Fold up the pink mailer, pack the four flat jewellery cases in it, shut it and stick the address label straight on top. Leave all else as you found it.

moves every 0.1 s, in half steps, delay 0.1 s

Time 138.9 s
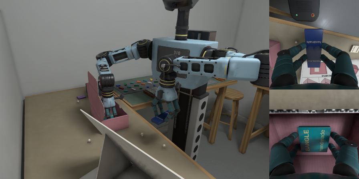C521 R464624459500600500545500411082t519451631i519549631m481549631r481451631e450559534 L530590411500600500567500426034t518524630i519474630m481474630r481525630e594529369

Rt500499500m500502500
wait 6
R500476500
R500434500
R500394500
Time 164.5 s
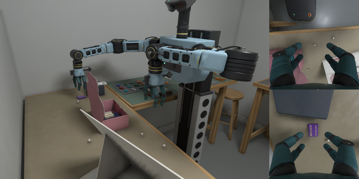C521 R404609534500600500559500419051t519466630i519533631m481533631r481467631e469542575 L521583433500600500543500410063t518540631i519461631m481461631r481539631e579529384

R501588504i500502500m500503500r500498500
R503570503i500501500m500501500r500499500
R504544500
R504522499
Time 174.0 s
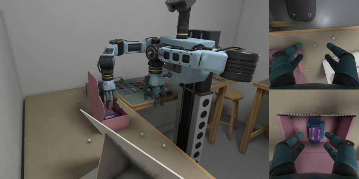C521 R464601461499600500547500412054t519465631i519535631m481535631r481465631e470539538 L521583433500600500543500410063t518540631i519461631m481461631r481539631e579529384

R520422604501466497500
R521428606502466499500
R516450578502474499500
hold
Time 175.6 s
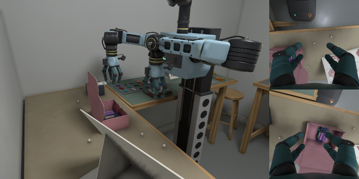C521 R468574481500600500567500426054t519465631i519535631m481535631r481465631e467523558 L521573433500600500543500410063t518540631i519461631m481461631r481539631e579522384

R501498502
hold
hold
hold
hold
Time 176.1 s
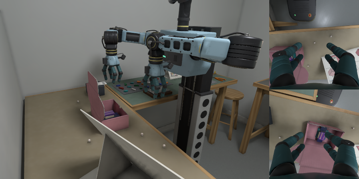C521 R468574481500600500567500426054t519465631i519535631m481535631r481465631e467521558 L521573433500600500543500410063t518540631i519461631m481461631r481539631e579519384

R484466515500474500500t500512500i500488500m500488500r500512500 L478502479500528500500t501488500i500512500m500512500r500488500
R466434527500446500500 L452504455500556500500
R453410532500424500500t500507500i500492500m500492500r500508500 L431506435500580500500t500488500i500512500m500512500r500488500
R450410525503416501500t500508498i500488497m500488497r500512497 L425508431500588500500t500499500i500502500m500501500r500499500
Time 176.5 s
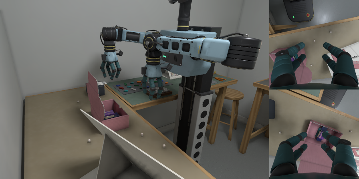C521 R466570483500600500575500434037t519474631i519528631m481528631r481473631e467520560 L518573430500600500532500405047t519531631i519468631m481468631r481532631e579520384

R449420501501416504500t500502500i500497500m500497500r500503500 L426508429499588503500t500491498i500512498m500512498r500488498e470500506
R449432471502416506500t500510497i500486496m500486496r500514496 L426508429499588503500t500495500i500505500m500504500r500496500
R450450434500416506500t500499501i500502501m500502501r500498501e507474422 L425506427499588503500i500504500m500504500r500496500
R450464404501416508500 L429508432499584503500t500493498i500511497m500511497r500489497
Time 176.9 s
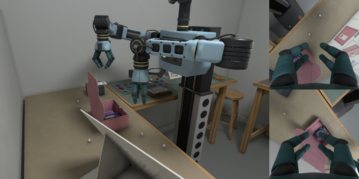C521 R455555483499600500599501483018t519483630i519516629m481516629r481484629e468516558 L503575416501600501476501403028t519522631i519478630m481477630r481523630e574520385

R451476379498416512500i500506502 L449506449499562503500t500483494i500526490m500526490r500474490
R455488372498420512500 Lt500502501i500498501m500499501r500502501
R465510391496434512500
R475534422497452510500 Lm500486505r500514505
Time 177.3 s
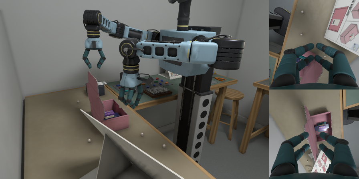C521 R447551463496600498595505530027t519478631i519522631m481522631r481478631e471512539 L495576408501600501446501416011t519516630i519488628m481488628r481512628e569521386

R487554458497474508500
R493560481498488505500
R497546497
R501526502
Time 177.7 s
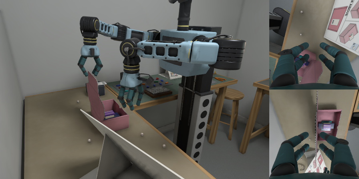C521 R444558455493600497589508545027t519478631i519522631m481522631r481478631e474516529 L495576408500600500445500416028t519522631i519478631m481479631r481522631e569521386

hold
hold
hold
hold
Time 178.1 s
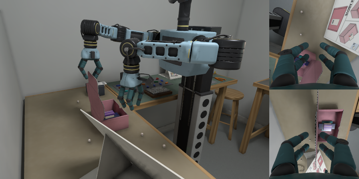C521 R444561455492600496589509545027t519478631i519522631m481522631r481478631e474517529 L495576408500600500445500416028t519522632i519478631m481478631r481522631e569521386

hold
hold
L499498507
hold
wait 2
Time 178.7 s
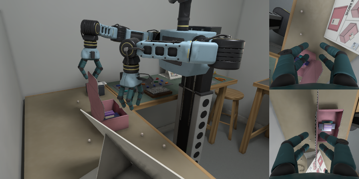C521 R444561455492600496589509545027t519478631i519522631m481522631r481478631e474517529 L495576409500600500445500416028t519522632i519478631m481478631r481522631e568521386

hold
Rt500506500i500495500m500496500r500504500
hold
Rt500506500i500495500m500496500r500504500
Rt500506500i500495500m500496500r500504500
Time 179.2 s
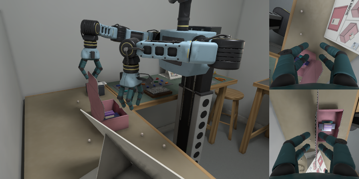C521 R444561455492600496589509545018t519484631i519518631m481519631r481481631e474517529 L495576409500600500445500416028t519522632i519478631m481478631r481522631e568521386

Rt500506500i500495500m500496500r500504500
Rt500506500i500495500m500496500r500504500
Rt500506500i500495500m500496500r500504500
Rt500506500i500495500m500496500r500504500
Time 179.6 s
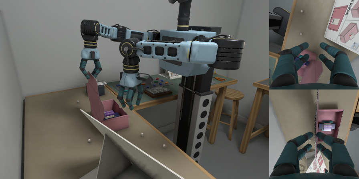C521 R444561455492600496589509545007t519490631i519513631m481515631r481485631e474517529 L495576409500600500445500416028t519522632i519478631m481478631r481522631e568521386

Ri500495500m500496501r500504501
Rt500501500i500499500m500496501r500504501
Rm500495500r500505500
Ri500500499m500499499r500506499
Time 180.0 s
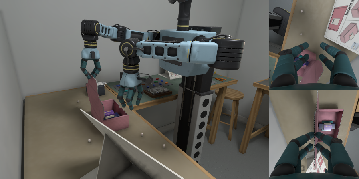C521 R444561455492600496589509545001t519494632i519511632m481511632r481490632e474517529 L495576409500600500445500416028t519522632i519478631m481478631r481522631e568521386

Rt500509496i500488495m500489495r500510495
Rt500519489i500474485m500475485r500523486
Rt500526483i500463474m500463474r500533475
Rt500527482i500462472m500463472r500534474
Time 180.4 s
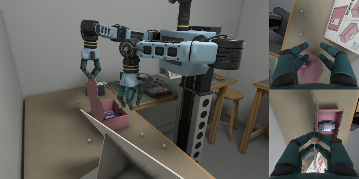C521 R444561455492600496589509545000t519496631i519509631m481508630r481495630e474517529 L495576409500600500445500416028t519522632i519478631m481478631r481522631e568521386

hold
Rm500464473
R501498502
hold
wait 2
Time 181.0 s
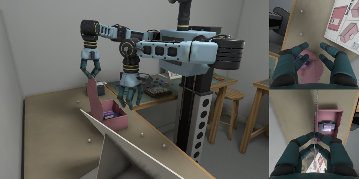C521 R444561455492600496589508545000t519496631i519508630m481508630r481495630e474517529 L495576409500600500445500416028t519522632i519478631m481478631r481522631e568521386

R507498506497500508500
R518500512485500528500e478490558
R532504520475502549500
R546510529467500567500
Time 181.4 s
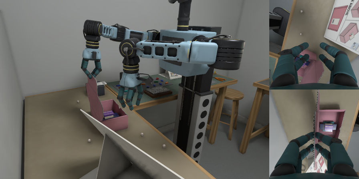C521 R445561455487599494588514545000t519496631i519508630m481508630r481495630e473517532 L495576409500600500445500416028t519522632i519478631m481478631r481522631e568521386

R557516533462500576500
R563528533459498579500
R563540533460498577500
R560554530462498576500i500464473m500465474r500535472
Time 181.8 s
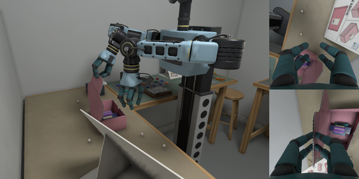C521 R453563460444578473570562535000t519495631i519508630m481507630r481494630e468515548 L495575409500600500446500416028t519522632i519478631m481478631r481522631e568521386

R552566528463498573500
R541576522462498571500
R531578518462498567500i500463472m500465472
R522576511465500564500m500464472r500533474
